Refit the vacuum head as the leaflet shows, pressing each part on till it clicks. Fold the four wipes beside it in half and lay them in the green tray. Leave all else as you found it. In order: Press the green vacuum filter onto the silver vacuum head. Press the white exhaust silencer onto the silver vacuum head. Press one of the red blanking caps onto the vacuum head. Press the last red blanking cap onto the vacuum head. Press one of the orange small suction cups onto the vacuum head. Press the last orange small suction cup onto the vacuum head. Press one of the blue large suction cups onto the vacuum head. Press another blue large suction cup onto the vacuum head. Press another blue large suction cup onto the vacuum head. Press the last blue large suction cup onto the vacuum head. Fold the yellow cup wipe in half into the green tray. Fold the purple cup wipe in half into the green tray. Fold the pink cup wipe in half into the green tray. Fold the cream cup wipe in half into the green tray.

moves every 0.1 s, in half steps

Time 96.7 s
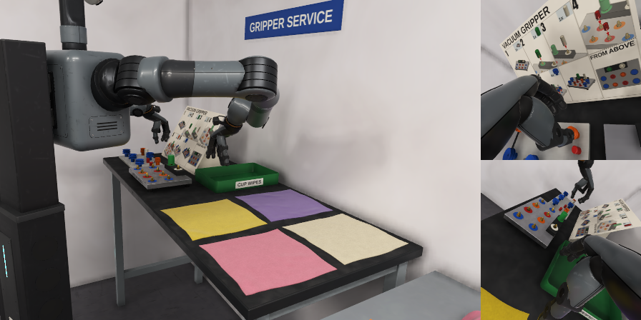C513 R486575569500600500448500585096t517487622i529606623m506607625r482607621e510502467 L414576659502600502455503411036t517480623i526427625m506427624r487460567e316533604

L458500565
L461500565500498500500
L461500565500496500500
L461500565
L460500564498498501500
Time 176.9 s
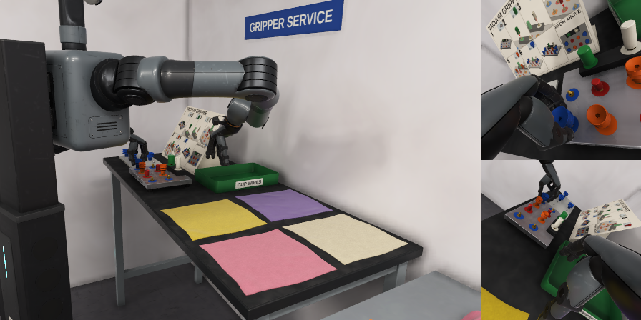C513 R486575569500600500448500585096t517487622i529606623m506607625r482607621e510502467 L397594625501600501449502414031t517478623i526431625m506431624r486457556e311569556

L501500502
L501496502
hold
L500496500
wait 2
L501498502t501482496i499509498m500509497
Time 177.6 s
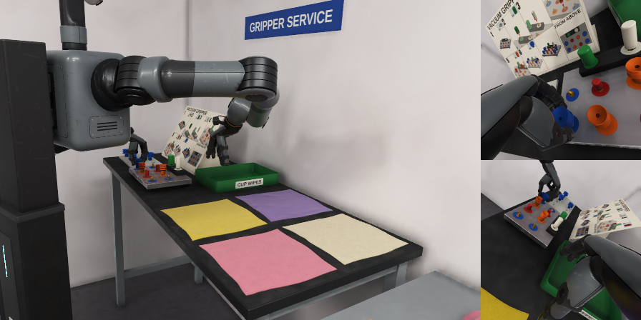C513 R486575569500600500448500585096t517487622i529606623m506607625r482607621e510502467 L397594625501600501449501414031t517478623i526431625m506431625r486457556e311569556

L501500502t500499500i500500501m500501500
L500502500t500501500i500499500m500499500
L500502500t500501500i500498500m500498500
Lt500501499i500498499m500498499
Lt500502500i500497500m500497500
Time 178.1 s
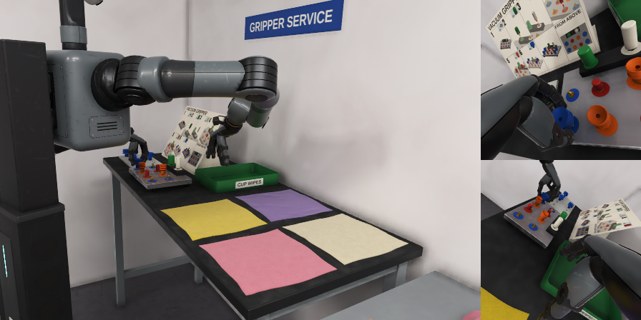C513 R486575569500600500448500585096t517487622i529606623m506607625r482607621e510502467 L398594625502600501449502414037t517481623i526428625m506428625r486457556e311569556

Lt500507500i501493500m500492500r500502504
Lt500510500i501490500m500490500r500503506
Lt500507500m500493500r500503507
L500498500t500502500r500501506
L500488500r500500504
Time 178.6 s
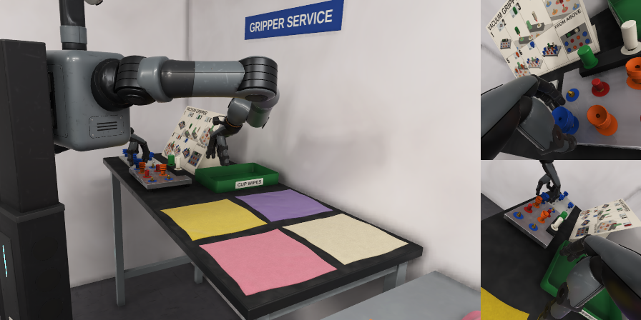C513 R486575569500600500448500585096t517487622i529606623m506607625r482607621e510502467 L398593625501600501449502414055t517489623i527418625m506418625r487460565e311569556

L500474503
L498458507r500500501
L493448517500498500500r500500501
L486460541500494500500
L475484563498490501500
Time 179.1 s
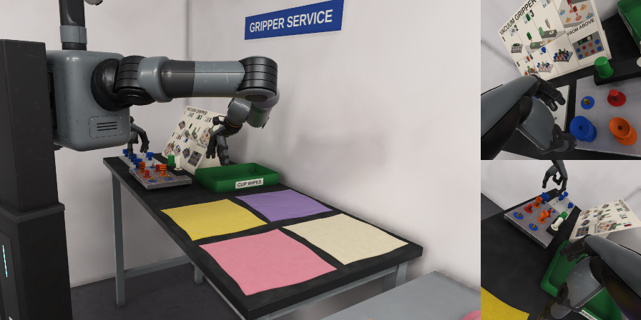C513 R486575569500600500448500585096t517487622i529606623m506607625r482607621e510502467 L395583631501600501452502413054t517489623i527418625m506418625r487460566e313569562

L469496577498490501500
L466500580500490500500
L466500580500490500500
L466498580500490500500
L467498578500488500500
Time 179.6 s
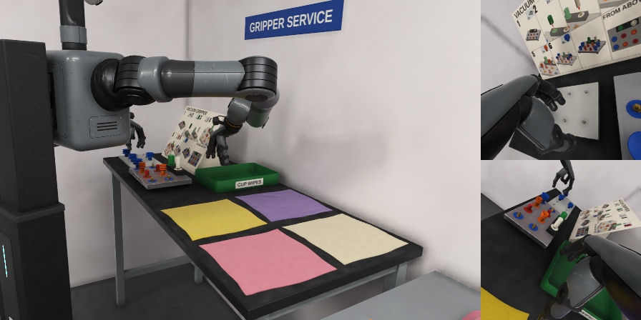C513 R486575569500600500448500585096t517487622i529606623m506607625r482607621e510502467 L387583653501600500460500408054t517489623i527418625m506418625r487460567e315567571

L467500578501488502500
L467502578501490502500
L469504577500490500500
L472518569
L474532559501496502500
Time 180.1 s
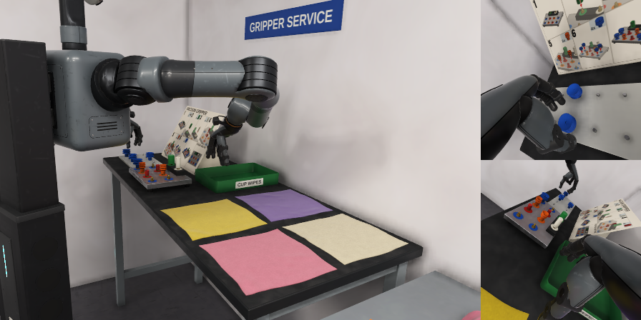C513 R486575569500600500448500585096t517487622i529606623m506607625r482607621e510502467 L379586674500600499468499405054t517489623i527418625m506418625r487460567e319563581

L480532541
L490522525
L496512511
hold
hold
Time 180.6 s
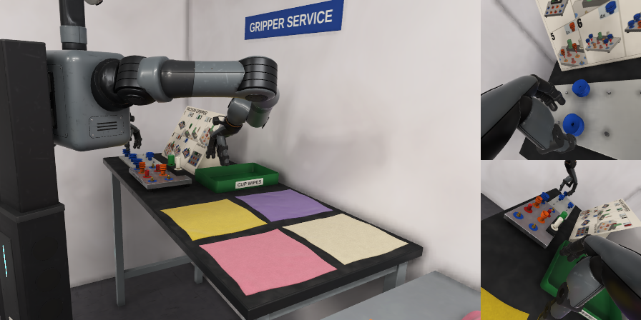C513 R486575569500600500448500585096t517487622i529606623m506607625r482607621e510502467 L377590679500600500468500405054t517489623i527418625m506418625r487460567e321563583

L502508499
L502514499
L500516500
L500514500
L499520498
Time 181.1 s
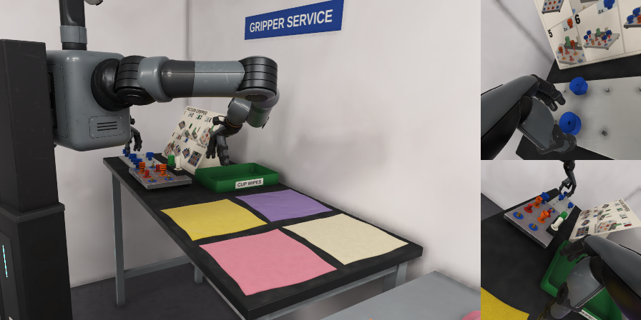C513 R486575569500600500448500585096t517487622i529606623m506607625r482607621e510502467 L377594679500600500468500405054t517489623i527418625m506418625r487460567e321564582

L499526498e495502494
L500530500
L500528500
L500522500
L500514500
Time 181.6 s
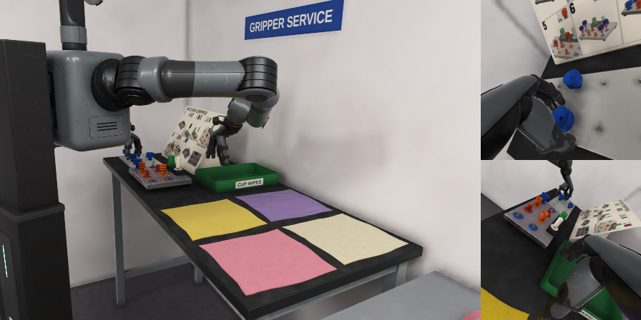C513 R486575569500600500448500585096t517487622i529606623m506607625r482607621e510502467 L377601679500600500468500405054t517489623i527418625m506418625r487460567e321564580

hold
hold
hold
Lt500494500i499505500m500506500
Lt500488500i499511500m500512500
Lt500488500i499512500m500512500
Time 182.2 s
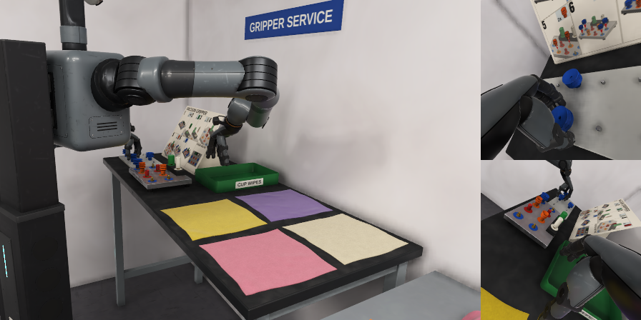C513 R486575569500600500448500585096t517487622i529606623m506607625r482607621e510502467 L377601679500600500468500405039t517481624i526425625m506426625r487460567e321565580

Lt500489500i499513500m500512500
Lt500503500i499506500m500501500
Lt501495499i500503499m500504498
Lt502480495i499508497m500509496r500500498
Lt503467490i499514496m500515494r500500497
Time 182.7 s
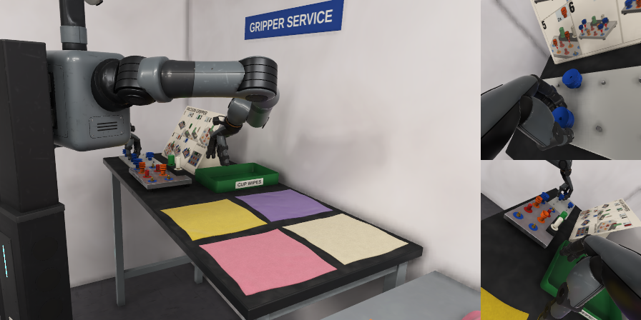C513 R486575569500600500448500585096t517487622i529606623m506607625r482607621e510502467 L377601679500600500468500405031t517478623i526431625m506430625r487460566e321565580

Lt503467488i499516495m500516493
Lt503467488i499519494m500518493r500500497
Lm500519493r500500497
Lt503471490
Lr500500497
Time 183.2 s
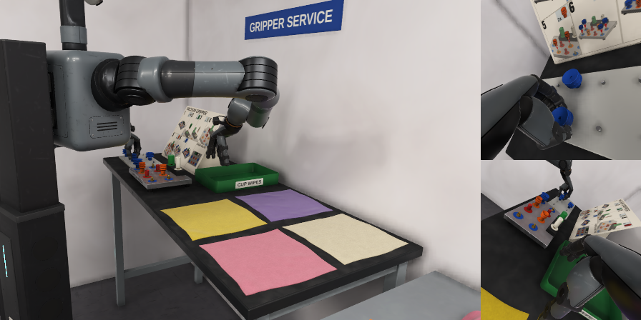C513 R486575569500600500448500585096t517487622i529606623m506607625r482607621e510502467 L377601679500600500468500405024t517473622i525433624m506433624r487460561e321565580

L500498500
L500494500
L500488500t504469488i499516495m500517493r500499498
L500482500
L502478499
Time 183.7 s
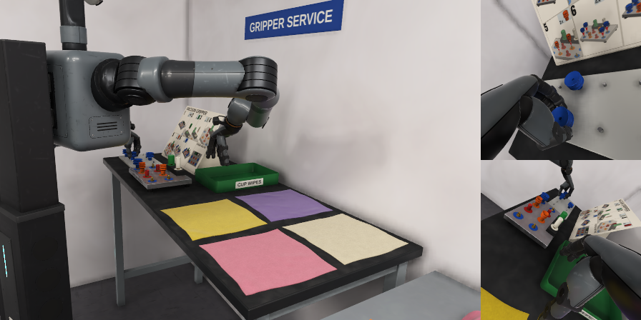C513 R486575569500600500448500585096t517487622i529606623m506607625r482607621e510502467 L377599679500600500468500405027t516476623i525433624m506432624r487459558e321564581

L502474499m500517493r500499499
L502464496
L506450492
L516446478r500499499
L531456460500502500500
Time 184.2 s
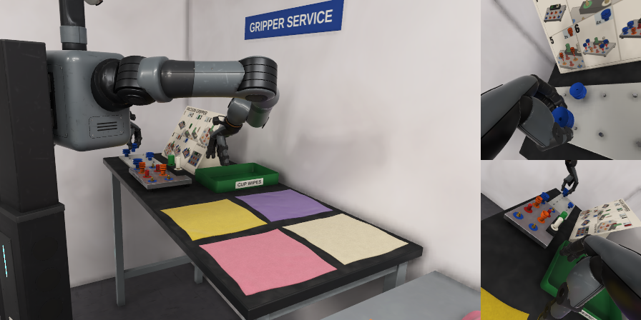C513 R486575569500600500448500585096t517487622i529606623m506607625r482607621e510502467 L379587675500600500468500405030t516478623i525432624m506431625r486458557e320563582

L541466446
L545472442
L548478443
L550488438500502500500
L550496438
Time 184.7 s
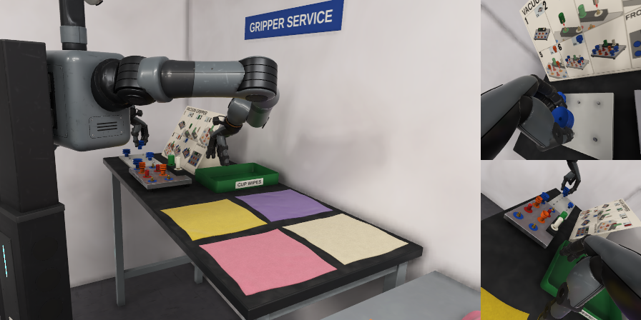C513 R486575569500600500448500585096t517487622i529606623m506607625r482607621e510502467 L392581659500600501467501406031t516478623i525431625m506431625r486457556e322566579

L549500437499502498500
L551500437
L551500437500502500500
L551500437
L549500437500502500500e515508493
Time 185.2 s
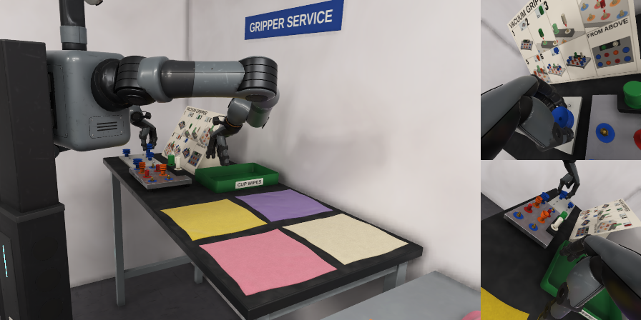C513 R486575569500600500448500585096t517487622i529606623m506607625r482607621e510502467 L406581641501600501466501406031t516478623i526431625m506431625r486457556e326570575

L544508444e512506492
L534524457
L520532475
L508530491
L502522499499502498500
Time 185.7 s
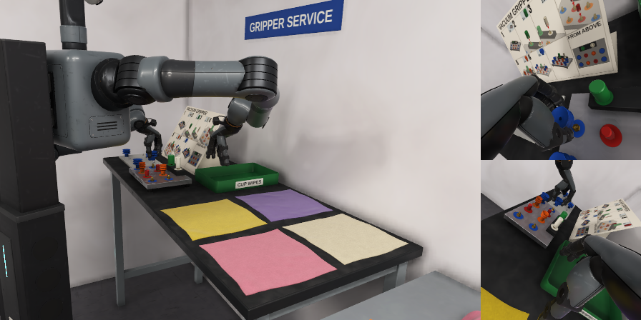C513 R486575569500600500448500585096t517487622i529606623m506607625r482607621e510502467 L412587633501600501465501406031t516478623i526431625m506431625r486457556e327572572

hold
hold
hold
L500502500
L500504500498500501500
L498506501
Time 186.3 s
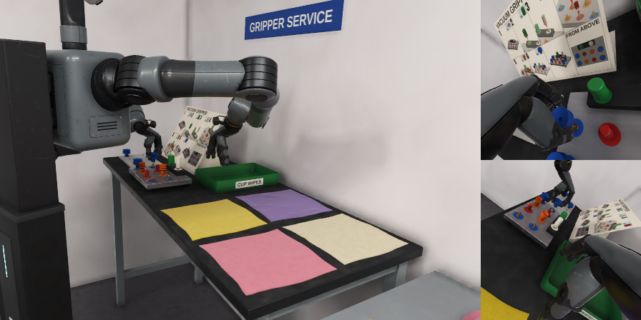C513 R486575569500600500448500585096t517487622i529606623m506607625r482607621e510502467 L412589633501600500465500406031t516478623i526431625m506431625r486457556e327572571

L498506501498500501500
L500506500
L500506500498500501500
L500506500
L500506500
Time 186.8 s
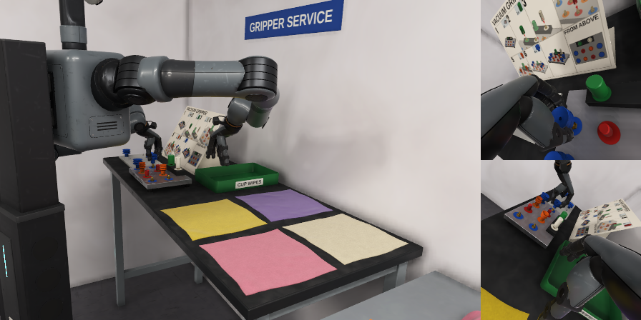C513 R486575569500600500448500585096t517487622i529606623m506607625r482607621e510502467 L412590634500600499465499406031t516478623i526431625m506431625r486457556e327572571

L500508500
L500508500
L499508498
L499508498
L498508501
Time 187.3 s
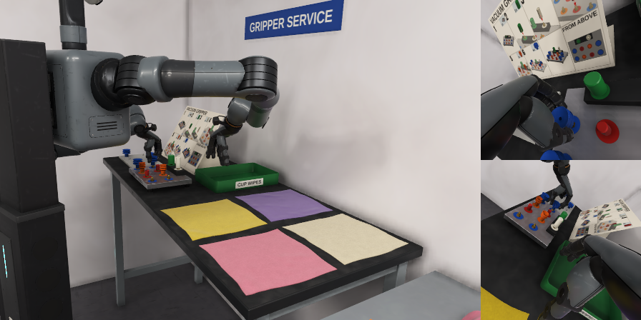C513 R486575569500600500448500585096t517487622i529606623m506607625r482607621e510502467 L412592633500600499465499406031t516478623i526431625m506431625r486457556e327572570

L500508500
L500508500
L500506500
L500508500
L500512500
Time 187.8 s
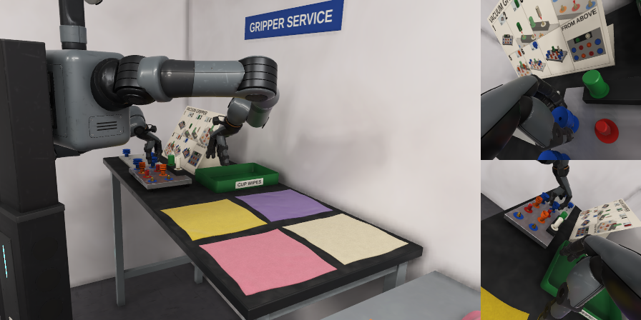C513 R486575569500600500448500585096t517487622i529606623m506607625r482607621e510502467 L412594633500600499465499406031t516478623i525431625m506431625r486457556e327572570

L498514501
L498516501
L498518501
L498522501
hold
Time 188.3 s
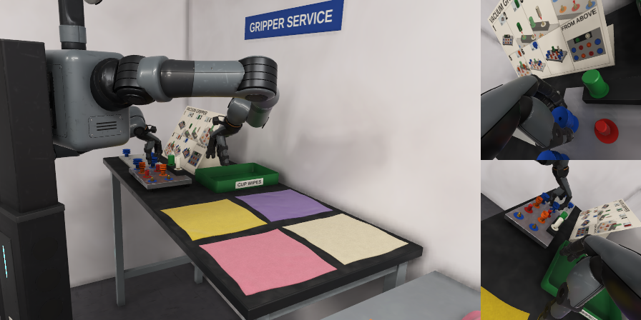C513 R486575568500600500448500585096t517487622i529606623m506607625r482607621e510502467 L412594633500600500465500407031t516479623i525432624m506431624r486457556e327572570

hold
L498520501
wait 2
L498516501
L498512501
L498508501
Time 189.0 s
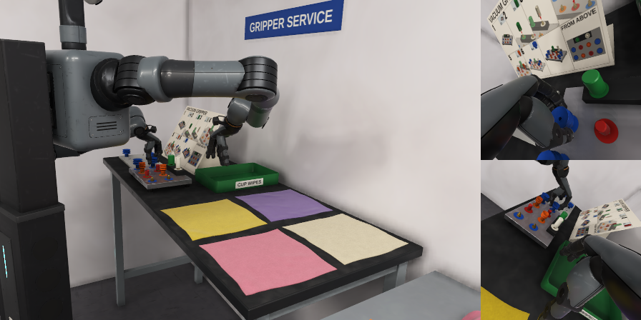C513 R486575569500600500448500585096t517487622i529606623m506607625r482607621e510502467 L412594633500600499465499407031t516479623i525432624m506431625r486457556e327572570

L498504501
L498500501
L498498501
L500496500
hold
hold
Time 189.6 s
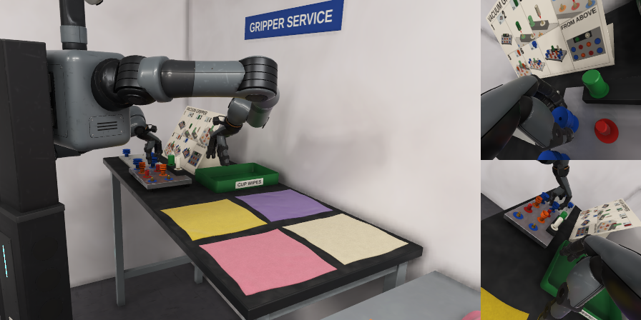C513 R486575569500600500448500585096t517487622i529606623m506607625r482607621e510502467 L412594633499600498465498406031t516478623i525431625m506431625r486457556e327572570

L500500500t502482496i499509498m500510497
L500502500t500499500i500501500m500501500
Lt500501500i500499500m500499500
Lt500501500i500499500m500499500
Lt500501500i500498500m500498500
Lt500502500i500497500m500498500
Lt500507500i501491500m500491499r500501504
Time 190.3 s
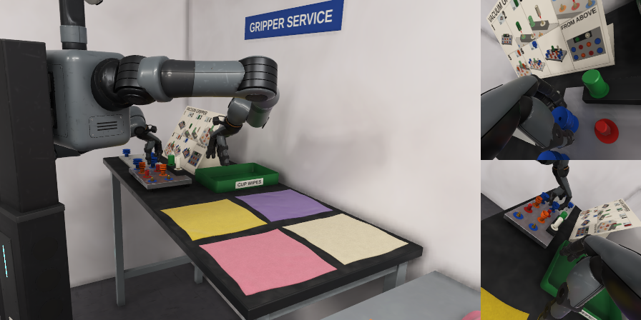C513 R486575569500600500448500585096t517487622i529606623m506607625r482607621e510502467 L412594634500600499465499406037t516482623i526428625m506428626r486457556e327572570

Lt501509500i501490500m500489499r500501505
Lt501506500m500492499r500501505
Lr500501505
L500490500r500501505
L498476501r500501504
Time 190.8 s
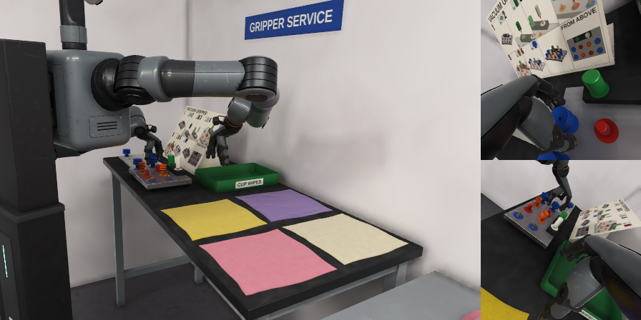C513 R486575569500600500448500585096t517487622i529606623m506607625r482607621e510502467 L412593634500600499465499406055t517489623i527418625m506418624r487459564e327572570

L498458504t500499500
L496448511
L492460533
L485480553500502500500
L478492566
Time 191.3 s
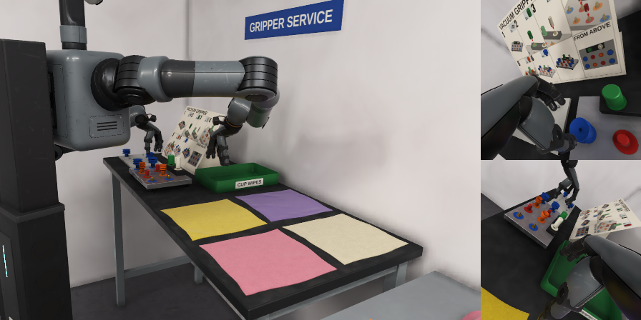C513 R486575569500600500448500585096t517487622i529606623m506607625r482607621e510502467 L410584640500600499464499407054t517489623i527418625m506418624r487460566e329570576

L476498573502502499500
L475500575502502499500e495482531
L476500573e495480531
L476498573502502499500
L475500572
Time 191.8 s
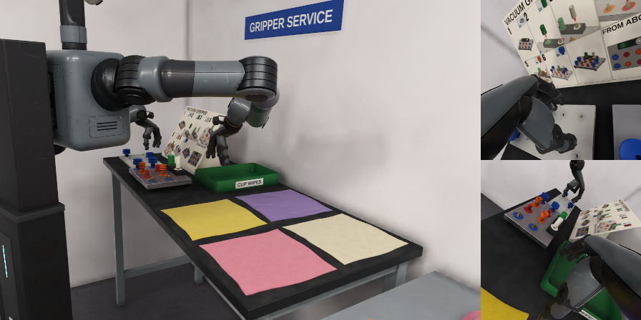C513 R486575569500600500448500585096t517487622i529606623m506607625r482607621e510502467 L404584660500600499462499407054t517488623i527418625m506418624r487460566e329566584

L475498572503502500500
L478500572
L478502572502502499500
L478506569
L480520562
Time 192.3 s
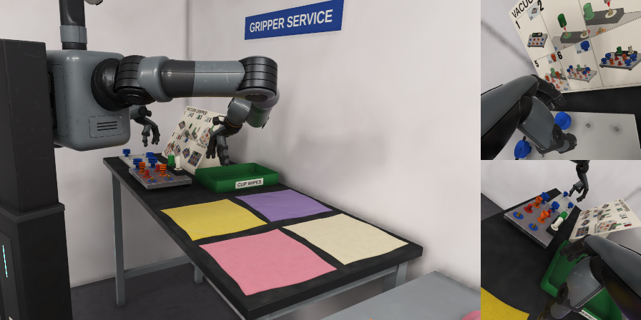C513 R486575569500600500448500585096t517487622i529606623m506607625r482607621e510502467 L398584680500600499460500408054t517488623i527418625m506418624r487460566e332560592

L482532553
L486532536
L493520522
L497510508
hold
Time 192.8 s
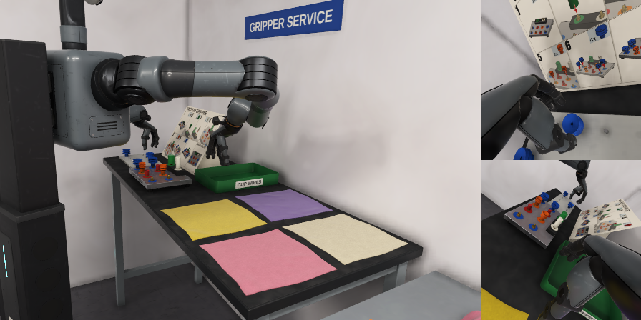C513 R486575569500600500448500585096t517487622i529606623m506607625r482607621e510502467 L395590689500600500461500408054t517488623i527418625m506418624r487460566e334558595

hold
L501508502500502500500
L501516502
L501516502
L500514500
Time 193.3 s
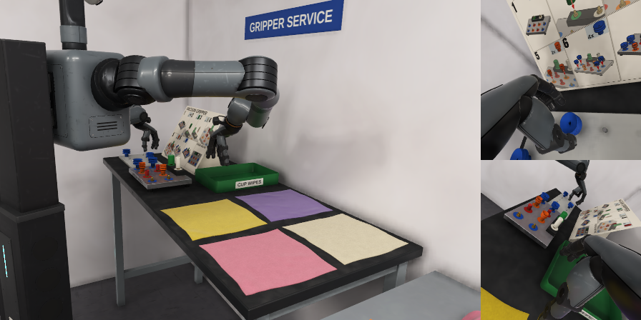C513 R486575569500600500448500585096t517487622i529606623m506607625r482607621e510502467 L395592690500600500460500408054t517488623i527418625m506418624r487460566e334559594

L500518500
L500526500
L500530500
L500528500
L499522498
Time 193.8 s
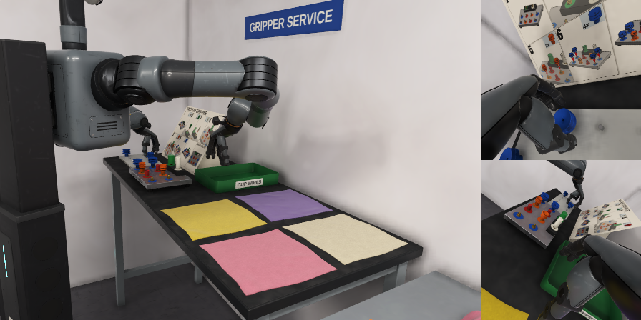C513 R486575569500600500448500585096t517487622i529606623m506607625r482607621e510502467 L395599690500600500460500408054t517488623i527418625m506418624r487460566e335560593

L499514498
hold
L500502500
hold
hold
Lt500497500i500503500m500503500
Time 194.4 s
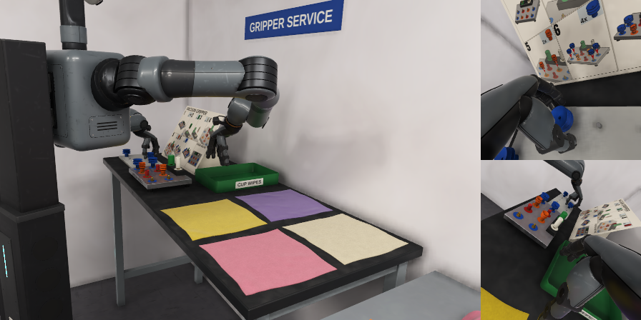C513 R486575569500600500448500585096t517487622i529606623m506607625r482607621e510502467 L395601690500600500460500408054t517488623i527418625m506418624r487460566e336560593

Lt500491500i499508500m500508500
Lt500488500i499512500m500512500
Lt500489500i499512500m500512500
Lt500490500i499506500m500511500
Lt500497499i500504499m500502499
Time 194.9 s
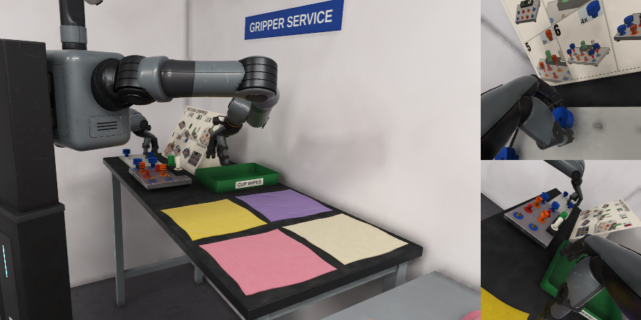C513 R486575569500600500448500585096t517487622i529606623m506607625r482607621e510502467 L395601690500600500460500408033t517479624i526429625m506430625r487460566e336560593

Lt501483496i499509497m500507497r500500498
Lt503471490i499515495m500512494r500500497
Lt503467488i499516495m500515494
Lt504467488i499518495m500517494r500500497
Lr500500497
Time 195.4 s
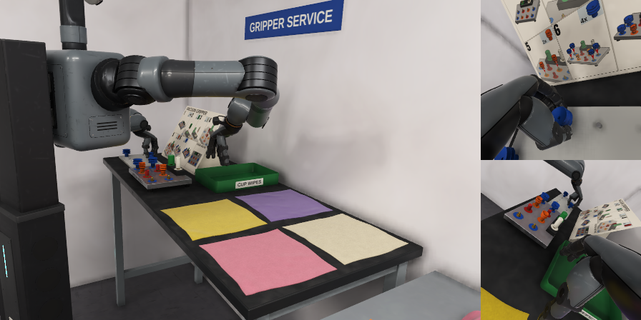C513 R486575569500600500448500585096t517487622i529606623m506607625r482607621e510502467 L395601690500600500460500408025t517473622i525433624m506432624r487460562e335560593

Lt504471490i499518495
Lr500500497
hold
L500496500
L500490500r500499498
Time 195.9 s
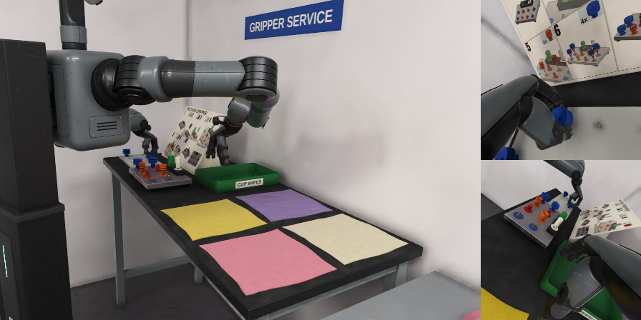C513 R486575569500600500448500585096t517487622i529606623m506607625r482607621e510502467 L395601690500600500460500408025t517474623i525433624m506432624r487460559e336560593

L500484500
L499480498
L500476500t503469488r500499499
L502472499
L502458493
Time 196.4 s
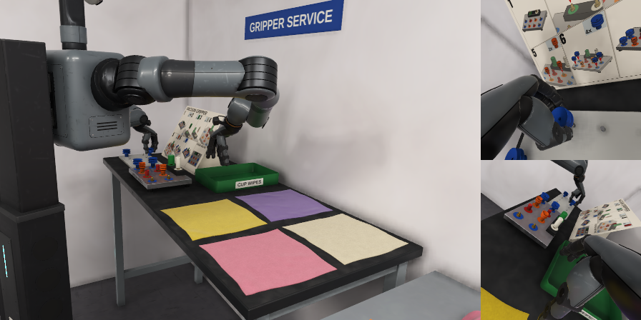C513 R486575569500600500448500585096t517487622i529606623m506607625r482607621e510502467 L395595689500600500460500408028t516476623i525433625m506432624r487458557e335559594

L504444483
L510446462500502500500
L514456443500504500500
L518466432498506501500
L520472428498506501500
